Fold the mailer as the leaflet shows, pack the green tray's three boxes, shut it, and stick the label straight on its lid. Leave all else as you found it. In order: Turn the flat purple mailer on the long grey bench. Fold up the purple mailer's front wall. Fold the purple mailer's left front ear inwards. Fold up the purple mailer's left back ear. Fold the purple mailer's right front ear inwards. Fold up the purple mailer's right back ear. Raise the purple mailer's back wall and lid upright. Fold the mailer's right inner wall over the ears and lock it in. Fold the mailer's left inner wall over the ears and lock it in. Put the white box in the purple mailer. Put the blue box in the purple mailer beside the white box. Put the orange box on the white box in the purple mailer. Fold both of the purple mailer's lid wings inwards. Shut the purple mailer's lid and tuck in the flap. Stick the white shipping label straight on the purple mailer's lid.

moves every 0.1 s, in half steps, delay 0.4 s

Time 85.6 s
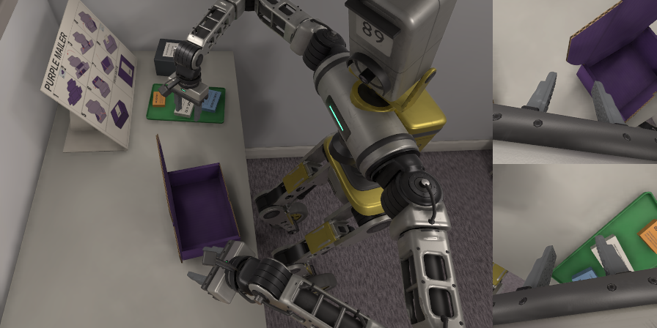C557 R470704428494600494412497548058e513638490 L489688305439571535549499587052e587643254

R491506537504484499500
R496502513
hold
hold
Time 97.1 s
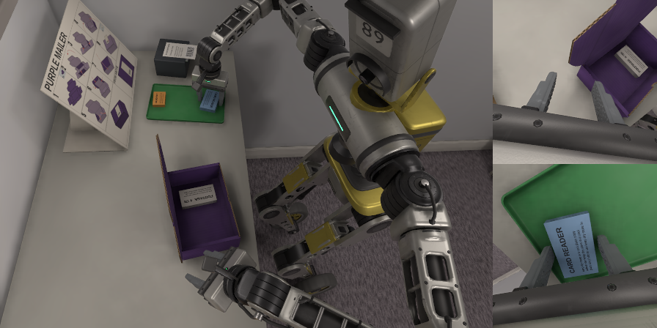C557 R486721457500600500402500520064e536644504 L489686303440569540556500583052e588644254

hold
R500500500500500500497
hold
R500500500500500500497
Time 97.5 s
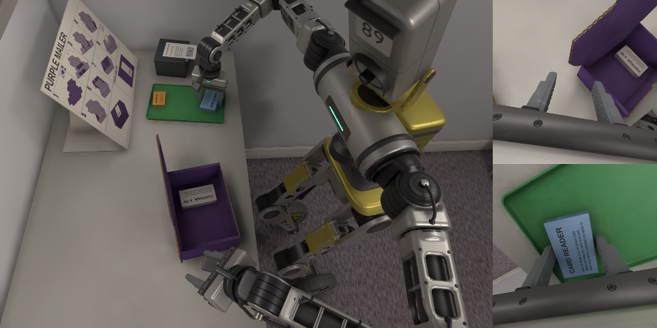C557 R486721457500600500402500520057e536644504 L489686303440569540556500583052e588644254

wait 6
R500478500500504500500
R499456496500508500500
R498442479500516500500
R493442458500524500500
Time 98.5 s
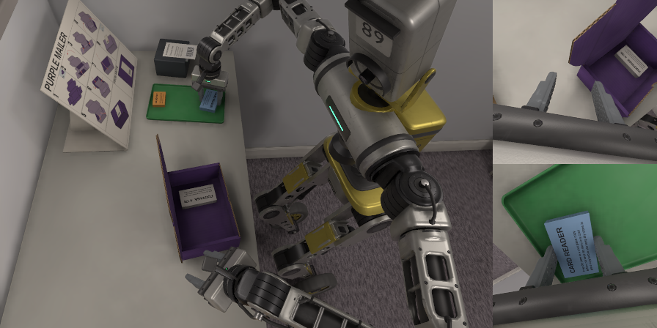C557 R486721457500600500402500520053e536644504 L489686303440569540556500583052e588644254

R488454432500530500500e448482477
R486470413500534500500
R484480404500536500500
R485482402500538500500e419472443
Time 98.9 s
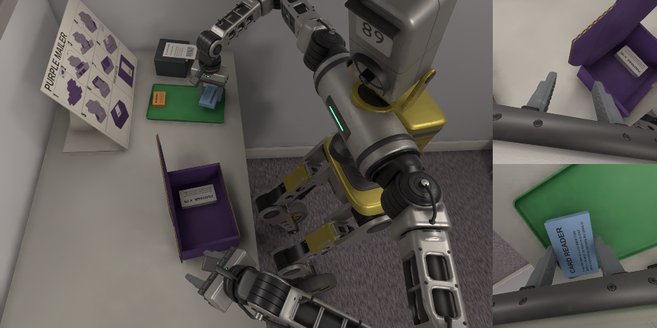C557 R486713455500600500404500527053e536644504 L489686303440569540556500583052e588644254

R485480402498538499500
R482478403500538500500
R485480402498538499500
R485480402498538499500
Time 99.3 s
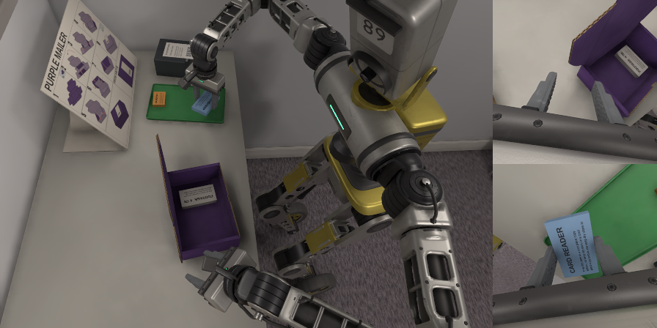C557 R483705438500600501413500549053e523640497 L489686303440569540556500583052e588643254

R485480400500536500500
R490482399500536500500e450480415
R498486398499532502500e457480411
R507490396499524502500e463488410
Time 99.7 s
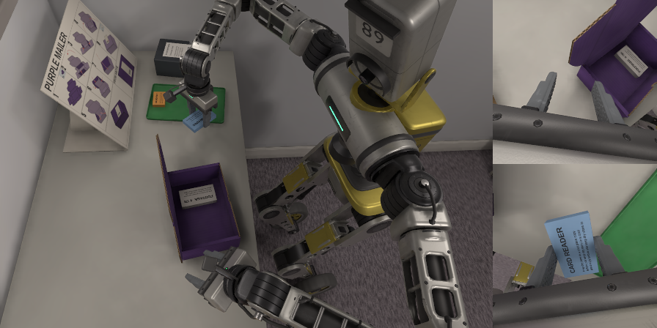C557 R480701417500600500430500571053e506635483 L489686303440569540556500583052e588644254

R516496394498518499500e469494406
R522500396498514499500e476496404
R526500397500512500500e483496401
R526500395500512500500
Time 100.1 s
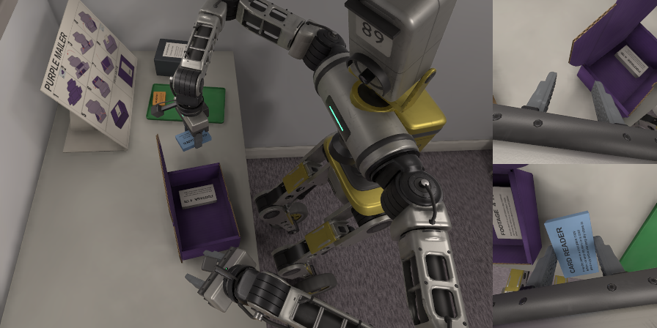C557 R478697395500600501450500587053e495631464 L489686303440569540556500583052e588643254

R526500395498512501500
R526504397498512501500
R521514404500512500500
R519530414500510500500e513518412
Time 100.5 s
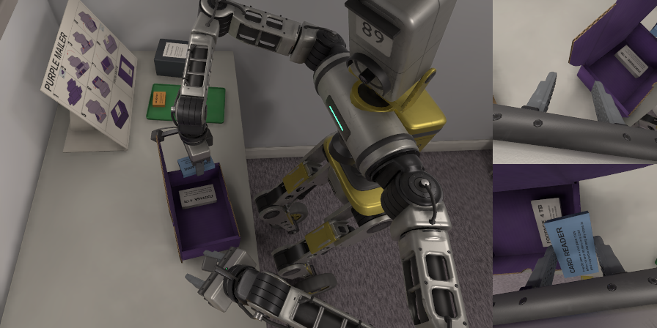C557 R482697373501600501461500592053e490629443 L489686303440569540556500583052e588643254

R510556445e510526443
R499576475498502501500
R493580494
R494572498
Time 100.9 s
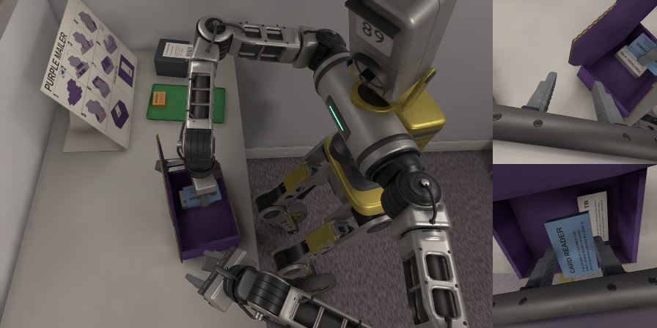C557 R487698351501600501470500595053e490632422 L489686303440569540556500583052e588643254

R498554499500500500500
R500536500
R500518500
hold
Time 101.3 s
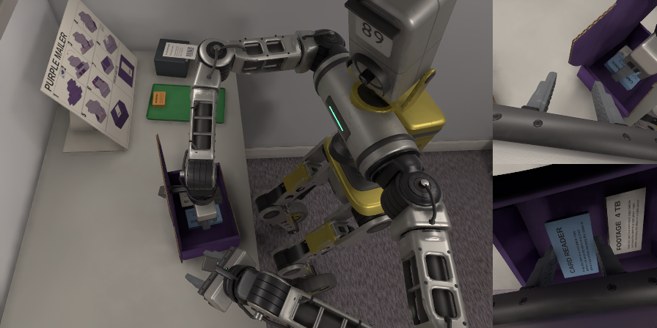C557 R488712343500600500472500596053e492639413 L489686303440569540556500583052e588644254

hold
R500500500500500500510
hold
hold
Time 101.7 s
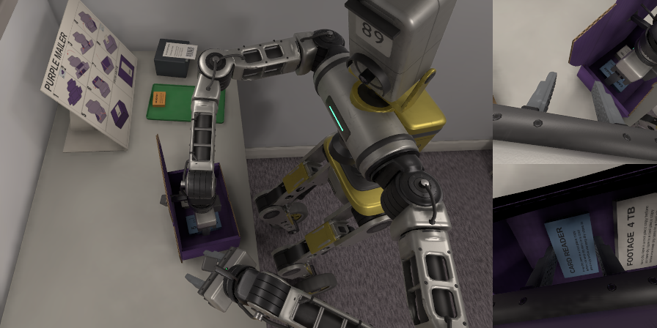C557 R488721343501600500472500596053e492645412 L489686303440569540556500583052e588644254

hold
hold
hold
R500496500
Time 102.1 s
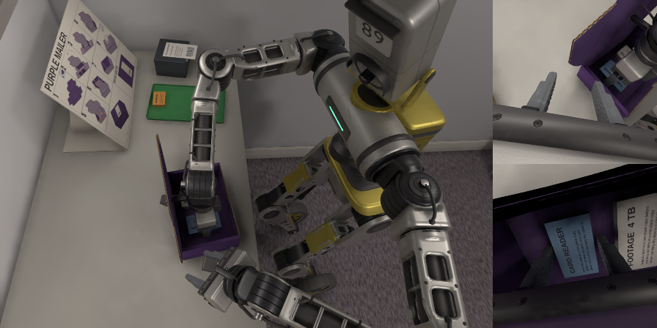C557 R488721343500600500472500596063e492645411 L489686303440569540556500583052e588644254

R500476500
R498452501e498468506
R499426504e497456510
R497414512e497448524
R490422541500502500500
R484442570
R480468592500504500500
